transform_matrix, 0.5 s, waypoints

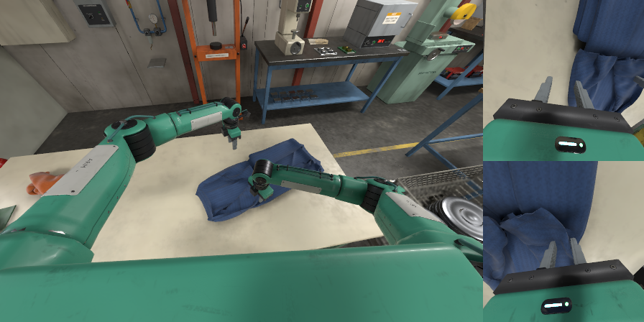R 464 -101 840, 0 0 -100, -82 -57 0, 29. L 712 12 946, 0 0 -100, -92 -39 0, 45. Base. Head -3 52. Camera 132 -5 1539, 62 -3 -79, -5 -100 0
right matrix: 0.567 -0.824 0.000 0.464 -0.824 -0.567 0.002 -0.101 -0.001 -0.001 -1.000 0.840; gripper: 0.029
left matrix: 0.393 -0.920 0.000 0.712 -0.920 -0.393 -0.003 0.012 0.003 0.001 -1.000 0.946; gripper: 0.045
base: 0.000 0.000 0.000
head: -0.050 0.900

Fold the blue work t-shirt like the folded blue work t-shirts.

right matrix: 0.567 -0.824 0.008 0.467 -0.824 -0.567 0.003 -0.100 0.002 -0.008 -1.000 0.840; gripper: 0.022
left matrix: 0.393 -0.920 0.000 0.712 -0.920 -0.393 -0.003 0.013 0.003 0.001 -1.000 0.946
head: -0.052 0.899
